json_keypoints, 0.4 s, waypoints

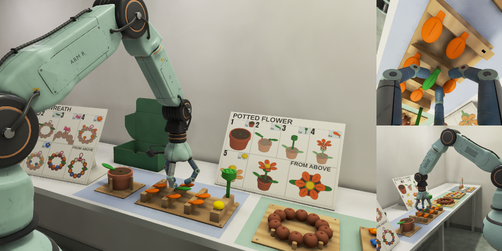R 524 -71 52, -1 -5 -100, 100 8 -1, 39, tips 0 -27 133, 24 14 132, -24 14 133. Base. Camera -310 -501 457, 88 42 -21, 44 -90 3
{"arm": {"points": [525.4, -64.7, 171.6, 495.0, -73.5, 52.2, 553.6, -68.5, 51.4], "thumb": [0.0, -27.4, 132.9], "index": [23.8, 13.7, 132.5], "middle": [-23.8, 13.8, 132.6]}, "base": [0.0, 0.0, 0.000]}

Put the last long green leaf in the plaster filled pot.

{"arm": {"points": [522.6, -62.8, 157.1, 494.7, -73.7, 37.2, 553.6, -68.9, 37.6], "thumb": [0.0, -27.3, 132.9], "index": [24.3, 13.4, 133.0], "middle": [-24.2, 14.0, 132.6]}, "base": [-0.1, 0.0, 0.000]}
